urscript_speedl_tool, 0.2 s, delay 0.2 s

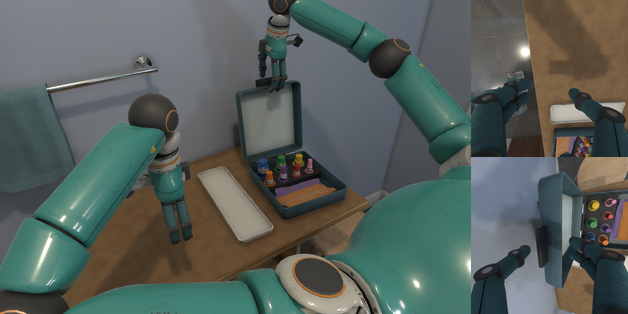R 84 303 901, -12 95 29, 37 31 -87, 60, tips 0 -39 146, 12 38 147, -12 39 147. L -141 423 437, -3 100 8, -39 -9 92, 60, tips 0 39 146, 12 -37 147, -12 -38 147. Camera 593, -3 54 84, 100 5 0

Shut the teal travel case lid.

speedl(in_tool([0.001, 0.014, 0.014, -0.10, 0.01, -0.01]), a=5) # right
rq_move(143) # right
set_thumb([0.000, 0.000, 0.000]) # right
set_index([0.000, 0.000, 0.000]) # right
set_middle([0.000, 0.000, 0.000]) # right
speedl(in_tool([0.000, 0.000, 0.000, 0.00, 0.00, 0.00]), a=5) # left
rq_move(134) # left
set_thumb([0.000, 0.000, 0.000]) # left
set_index([0.000, 0.000, 0.000]) # left
set_middle([0.000, 0.000, 0.000]) # left
